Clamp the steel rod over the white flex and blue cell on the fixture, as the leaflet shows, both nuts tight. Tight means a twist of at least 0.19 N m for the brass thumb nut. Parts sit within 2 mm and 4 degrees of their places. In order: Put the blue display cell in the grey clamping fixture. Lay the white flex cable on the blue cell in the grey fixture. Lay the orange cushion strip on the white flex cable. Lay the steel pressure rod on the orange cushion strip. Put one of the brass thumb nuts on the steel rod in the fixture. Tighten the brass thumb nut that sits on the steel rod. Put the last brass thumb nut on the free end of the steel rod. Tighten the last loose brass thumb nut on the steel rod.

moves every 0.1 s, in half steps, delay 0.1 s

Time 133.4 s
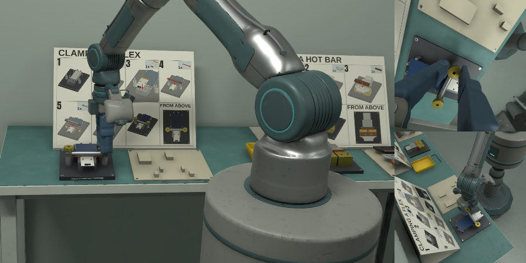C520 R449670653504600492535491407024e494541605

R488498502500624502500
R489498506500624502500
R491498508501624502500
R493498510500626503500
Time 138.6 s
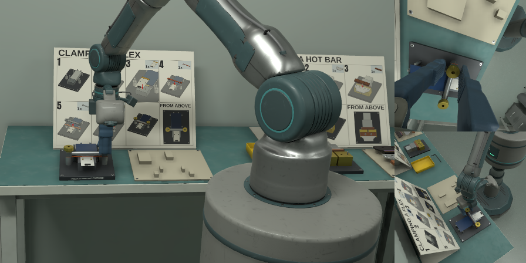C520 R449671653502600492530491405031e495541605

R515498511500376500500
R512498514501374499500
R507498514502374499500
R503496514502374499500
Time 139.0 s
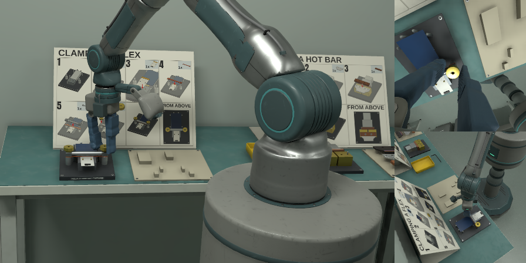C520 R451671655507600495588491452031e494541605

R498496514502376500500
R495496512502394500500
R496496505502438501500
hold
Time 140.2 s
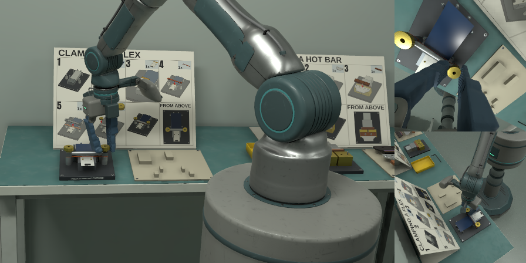C520 R451671658508600504585491552024e494540604

R505496487500604500500
R504496484500622500500
R501496484500626500500
R497496486500626500500
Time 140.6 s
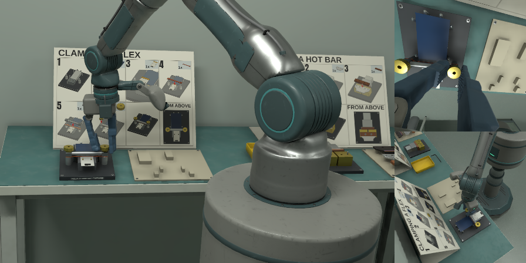C520 R451671656509600500599491494024e494541604

R494496487498626501500
R492496489498624501500
R489496491498626501500
R489496495499626502500
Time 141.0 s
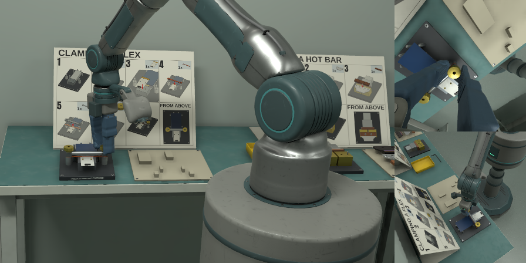C520 R450671654506600493558491419024e494542605

R488496497499626502500
R488496500500624502500
R488496504500624502500
R489496507501626502500
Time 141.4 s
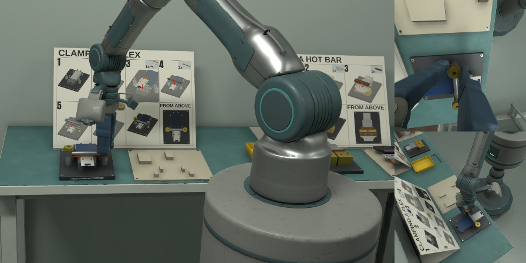C520 R447671653498600492474491404024e495541606

R491498509501626502500
R493498511501626502500
R498498513502624501500
R501498513500626500500
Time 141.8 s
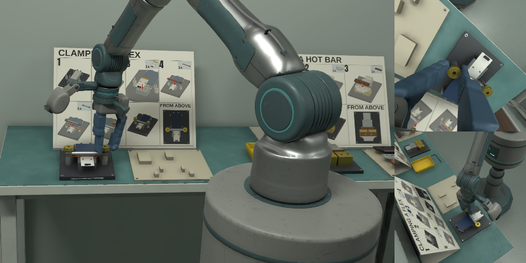C520 R445671655493600495414492449024e496540605

R503498513500626502500
R506498514502626502500
R509498512502624500500
R512498510502624499500
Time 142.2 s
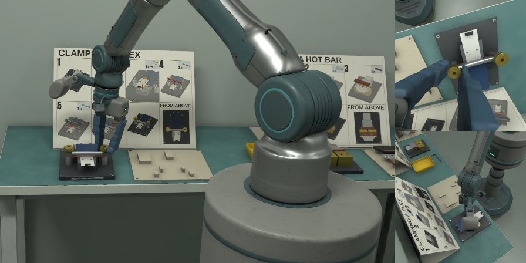C520 R445671658492600503411492545024e496539604

R513498507500626500500
R516496505502626501500
R517496502503626499500
R517496498500624498500
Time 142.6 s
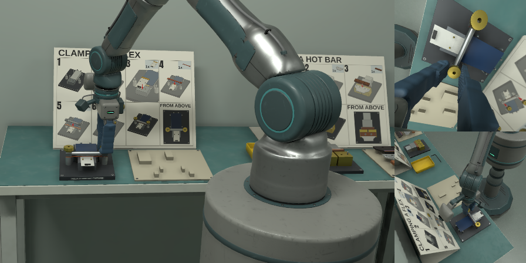C520 R447671660498600508478492597024e495539604

R516496496500606498500
R509496496500562500500
R506496498
hold
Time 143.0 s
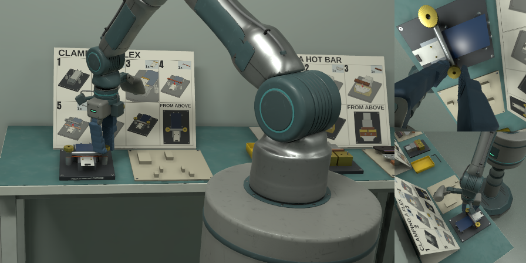C520 R449671659504600507546492588024e494539604

hold
R504496498500500500515
R504496500500500500507
hold
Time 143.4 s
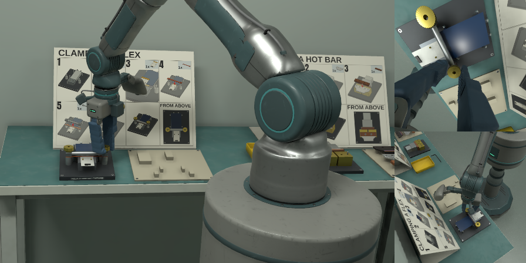C520 R449671659504600507548492588036e494539604

hold
hold
hold
R500498500502484499500
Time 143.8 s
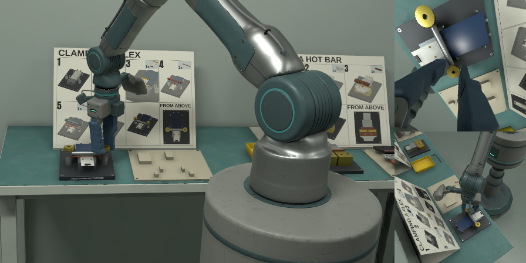C520 R450671660504600507547492588031e494540604

R495498503502442499500
R491498504500404500500
R488496502500388500500
R488496500500386502500
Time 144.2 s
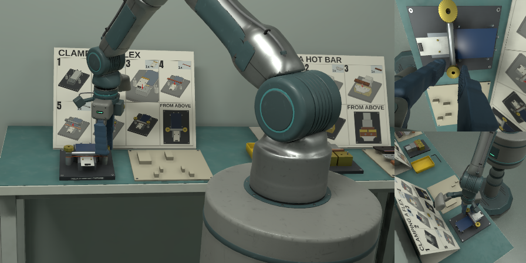C520 R448671660502600509514491599031e494540604

R486496495500386502500
R488496491499386502500
R490496488500386500500
R493498487500386500500
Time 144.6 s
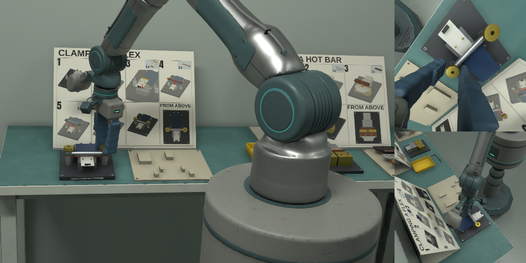C520 R445671659495600506431492572031e495539604

R496498485498388501500
R498498483499388503500
R502498480499386503500
R506498481500386500500
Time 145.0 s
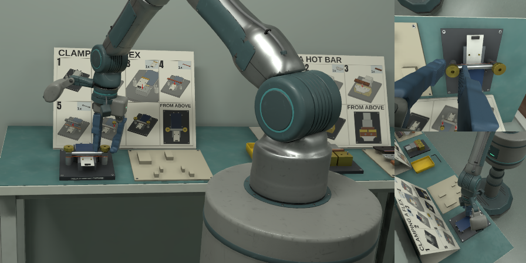C520 R444671657491600501400491501031e495539604

R508498485500386500500
R509498484498386499500
R512498486498386499500
R516498487500386500500
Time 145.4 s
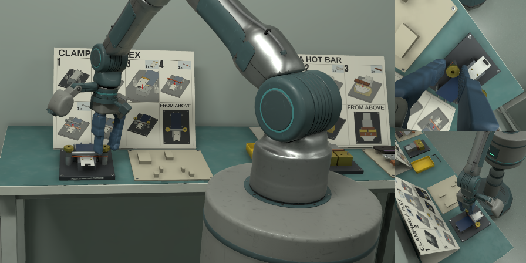C520 R445671654494600494430492429031e495540605

R518498491500386500500
R518496495499386498500
R517496502499388498500
R514496503500404498500
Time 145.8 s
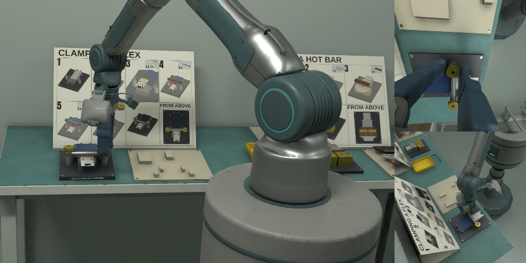C520 R448671653500600492503492400031e495541605

R510498503500444500500
hold
hold
hold
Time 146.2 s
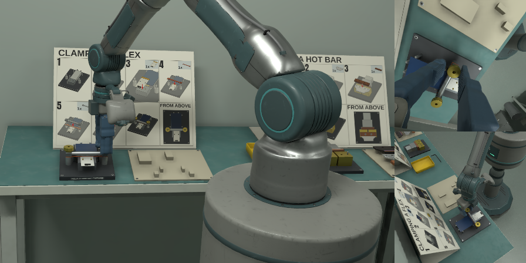C520 R449671653503600492537491408031e495541605

R503498499501500498478
hold
R503498499500500500500
hold
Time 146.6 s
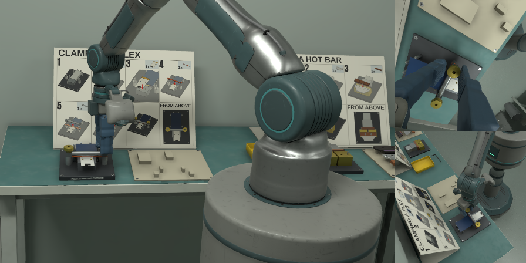C520 R449671653504600492537491408026e494542605

hold
hold
R501496498500518500500
R496496498500560500500
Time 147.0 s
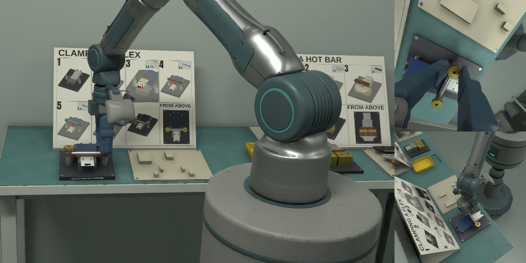C520 R449671653503600492536491407025e494542605

R492496499500598500500
R490496500500616502500
R490496504500618502500
R491496506500618502500
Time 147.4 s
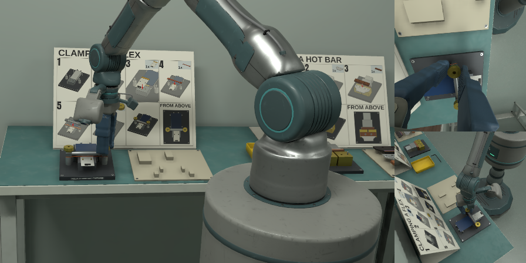C520 R447671653499600492481491402025e495541606

R492496508501618502500
R492498510500618500500
R496498510500600500500
R500498504502558501500
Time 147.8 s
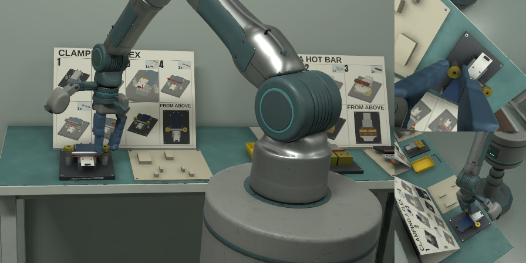C520 R445671655493600496410492457025e496540605

R502498501501520503500
hold
hold
R502498501500516500500
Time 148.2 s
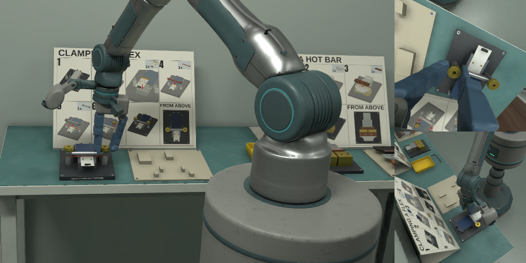C520 R444671656492600497404492472025e496540605

R501498502500532500500
R501498504499540502500
R501498504502542502500
R502498504502542500500
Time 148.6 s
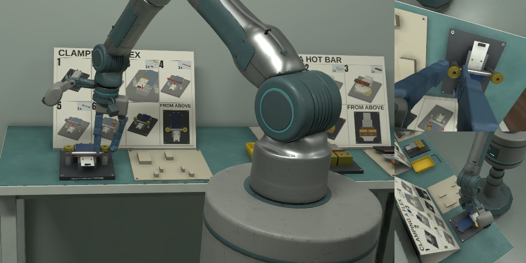C520 R444671656492600499401492493025e496540605

R502498504502542500500
R502498504500540502500
R502498504500540502500
R502496498500490500500
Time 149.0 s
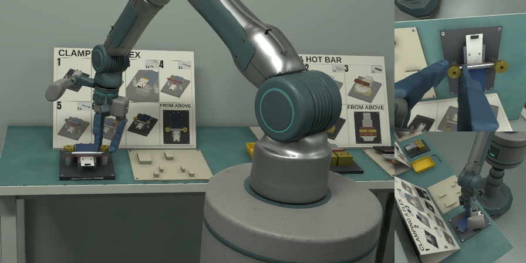C520 R444671657492600501403492522025e496539605

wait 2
R502498498
hold
R504496497500502500500
R506496497500508502500
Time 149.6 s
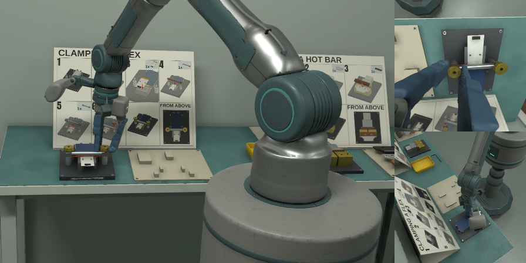C520 R444671657492600501401492514024e496539605

R508494497500514502500
R512494496500522502500
R515496495500530500500
R517496494500534500500
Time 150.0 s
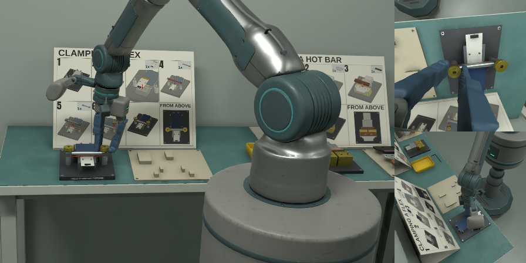C520 R444670657491600502402491519024e496538604

R517496493500536500500
R518496492497538499500
R519496492497538499500
R519496493497538499500
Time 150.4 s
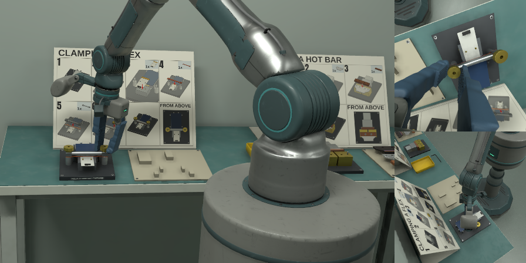C520 R445670658491599505411490544025e496537604

R519496494499540498500
R519498492498540497500
R518498491498538497500
R518498490497538497500
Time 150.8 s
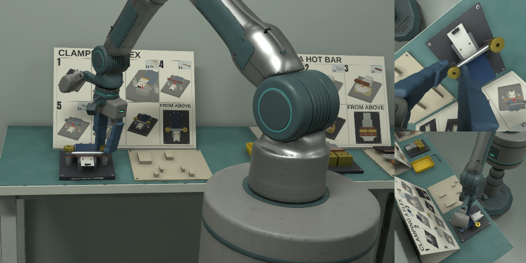C520 R445670658492599507423489563024e496537603

R518500490497538497500
R518500489497536497500
R517500488497530498500
R515500486498518496500
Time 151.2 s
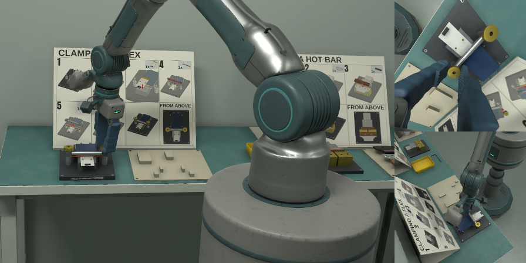C520 R445670659493599508444489582024e496537603

hold
hold
R512500488497502498515
R510500492497502498508
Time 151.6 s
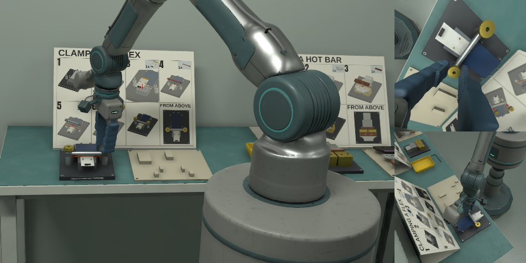C520 R446670659494599509450489586024e496536602

R506500497
R504498500
R504482500
R504462500498498499500
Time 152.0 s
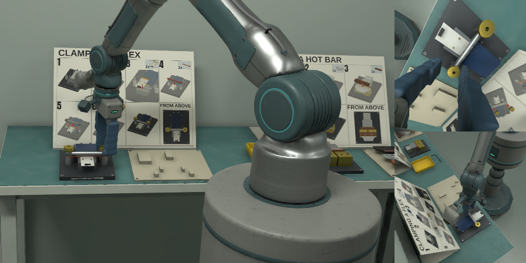C520 R446670659495600508450490586039e495537603

R510436499505488503500
R519426499512474507500
R531434496521458511500
R538454495526446511500
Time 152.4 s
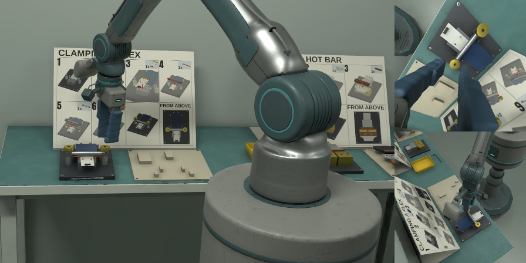C520 R447659659492599511443486581032e500530600

R543470492532442508500
R544478494537442506500
R545482492540444502500
R545484492540446500500
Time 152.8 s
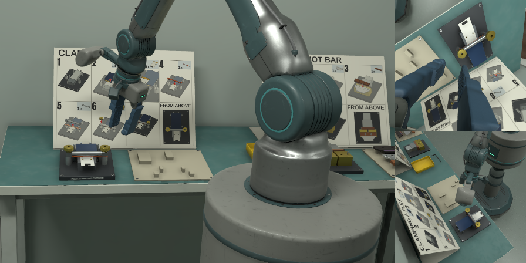C520 R454653659480595524421470554032e509518594

R543484491543448496500
R545484493545450493500
R547484496546454488500
R546484494548456485500
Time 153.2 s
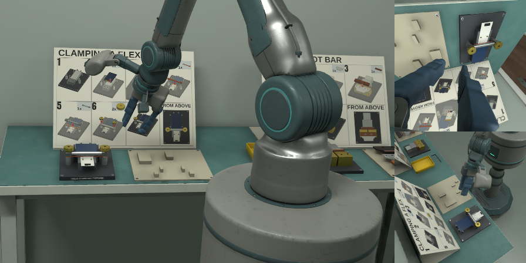C520 R463650657467584544408461504032e514513590

R545484492550458481500
R546484492551460480500
R540486494547466479500
R536488494540472481500
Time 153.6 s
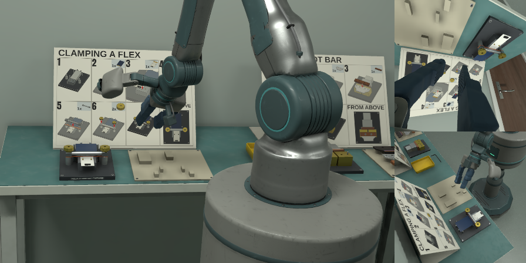C520 R472647656460570559409478464032e517511591

R526490495530482484500
R519492497520488489500
R508494497510494494500
hold
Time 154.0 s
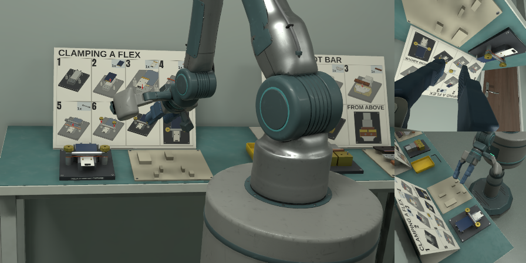C520 R478645655457561567415498448032e518513593

hold
hold
hold
hold
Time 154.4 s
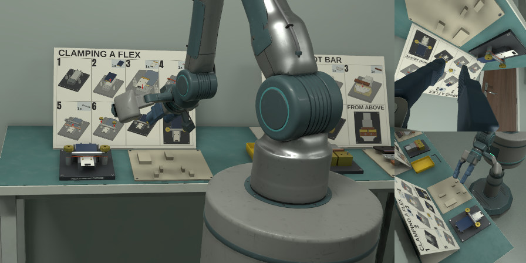C520 R478645655457560568415500447032e518513593

hold
hold
hold
hold
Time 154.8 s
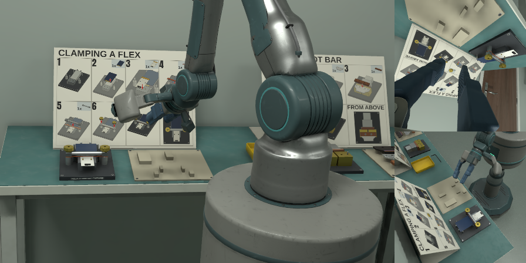C520 R478645655457560568415500447032e518513593

done
